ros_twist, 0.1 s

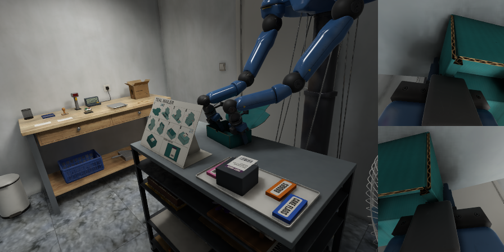R 474 -212 31, -50 -3 -87, 6 -100 0, 14. L 469 7 20, -38 -1 -93, 5 -100 -1, 13. Base. Camera 1144 865 500, -37 -87 -33, -91 42 -9

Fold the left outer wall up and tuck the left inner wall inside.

right_twist: {linear: {x: 0.005, y: 0.003, z: -0.039}, angular: {x: 0.00, y: 0.00, z: 0.00}}
right_gripper: {position: 0.011}
left_twist: {linear: {x: 0.000, y: 0.000, z: 0.000}, angular: {x: 0.00, y: 0.00, z: 0.00}}
left_gripper: {position: 0.004}
cmd_vel: {linear: {x: 0.000, y: 0.000}, angular: {z: 0.00}}
